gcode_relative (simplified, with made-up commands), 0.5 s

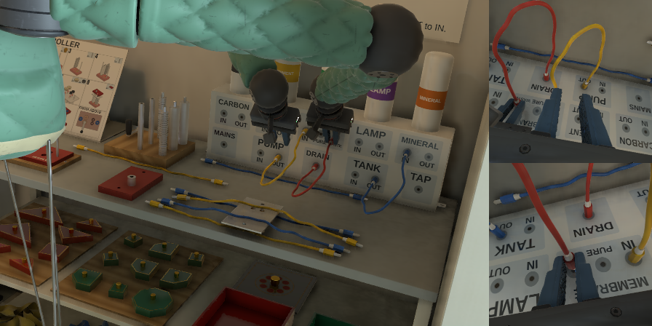R 921 -10 999, 51 37 -77, -58 81 0, 12. L 746 -14 1018, 53 37 -76, -58 82 0, 23. Base. Camera -172 -1197 1535, 53 77 -37, 84 -53 9

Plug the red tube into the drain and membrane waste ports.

T1 G91 G1 X15.2 Y9.5 Z0.2 A-0.1 B0.1 C0.0 S0.5
